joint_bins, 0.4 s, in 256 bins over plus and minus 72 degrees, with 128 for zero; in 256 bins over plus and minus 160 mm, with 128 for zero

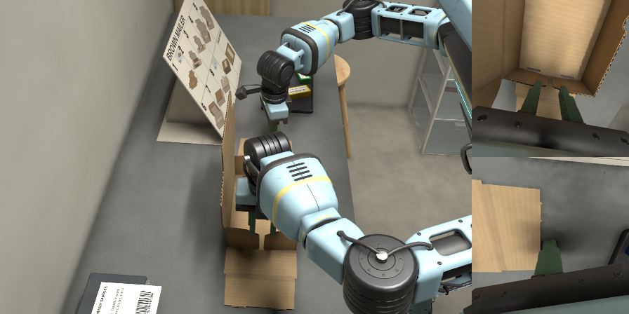R joints 100 48 -84 97 77 -86 33, 519 -278 12, -1 -3 -100, 27 -96 2, 0. L joints 110 27 -88 91 84 -88 -26, 534 111 75, 0 -1 -100, -100 0 0, 31. Torso joints 399. Base. Camera 544 815 901, 5 -74 -67, -100 -7 1

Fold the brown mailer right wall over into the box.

128 126 128 128 128 128 130 0 128 128 128 128 128 128 128 73 128 128 128 128
